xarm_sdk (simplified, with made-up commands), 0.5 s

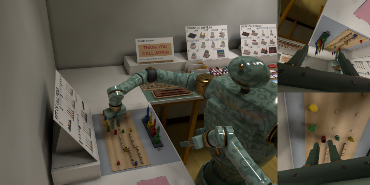R 569 -393 62, 0 0 -100, -99 -10 0, 24. L 385 -7 197, -2 -71 -71, 100 -2 0, 80. Base. Camera 990 510 901, -45 -72 -53, -87 50 5
right.set_servo_cartesian([569.0, -392.8, 62.3, 179.8, -0.2, -84.1])
right.set_gripper_position(188)
left.set_servo_cartesian([385.3, -7.0, 196.7, -179.7, 45.0, 89.1])
left.set_gripper_position(618)
base.move(0.0, 0.0, 0.0)

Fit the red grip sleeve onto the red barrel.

right.set_servo_cartesian([569.3, -391.1, 44.9, 180.1, 0.2, -84.5])
left.set_servo_cartesian([385.1, -6.9, 196.6, -179.7, 45.0, 89.1])
base.move(0.1, -0.1, 0.0)
